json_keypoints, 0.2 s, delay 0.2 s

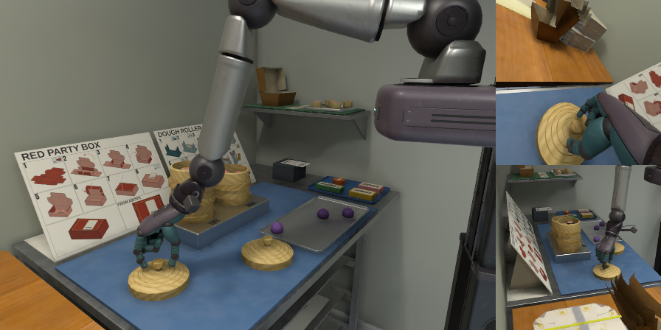R 578 171 61, 0 0 -100, 89 46 0, 28, tips 15 17 124, 15 77 125, 7 43 74, -10 40 66, -22 39 59. Base. Camera 145 738 471, 35 -90 -26, -93 -36 1
{"arm": {"points": [577.8, 171.1, 181.0, 556.6, 160.1, 61.0, 599.3, 181.9, 61.0], "thumb": [14.5, 16.9, 124.1], "index": [14.7, 76.6, 125.4], "middle": [6.5, 43.1, 73.9], "ring": [-9.9, 40.5, 65.8], "little": [-21.7, 39.2, 59.3]}, "base": [0.0, 0.0, 0.000]}

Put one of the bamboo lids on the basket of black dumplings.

{"arm": {"points": [577.9, 170.4, 181.0, 564.5, 163.3, 61.0, 591.5, 177.2, 61.0], "thumb": [14.6, 28.9, 124.1], "index": [14.7, 64.6, 125.3], "middle": [6.6, 43.2, 73.7], "ring": [-10.0, 40.6, 65.9], "little": [-21.3, 39.3, 59.0]}}
